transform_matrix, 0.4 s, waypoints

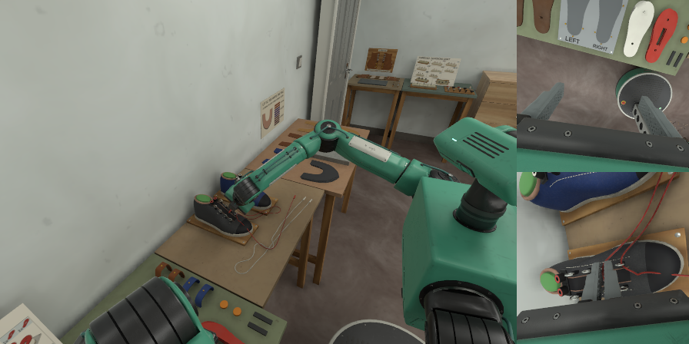R 756 -116 112, 49 -36 -79, -84 6 -55, 5. L 456 533 367, 0 0 -100, 0 -100 0, 110. Base. Camera 314 599 817, 35 -76 -54, -91 -41 -2
right matrix: -0.245 -0.835 0.492 0.756 -0.930 0.060 -0.362 -0.116 0.273 -0.547 -0.792 0.112; gripper: 0.005
left matrix: 1.000 0.001 -0.003 0.456 0.001 -1.000 -0.002 0.533 -0.003 0.002 -1.000 0.367; gripper: 0.110
base: 0.000 0.000 0.000

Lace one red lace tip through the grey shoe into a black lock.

right matrix: -0.275 -0.826 0.491 0.761 -0.927 0.093 -0.362 -0.112 0.254 -0.555 -0.792 0.106; gripper: 0.000
left matrix: 1.000 0.001 -0.002 0.456 0.001 -1.000 -0.001 0.533 -0.002 0.001 -1.000 0.367
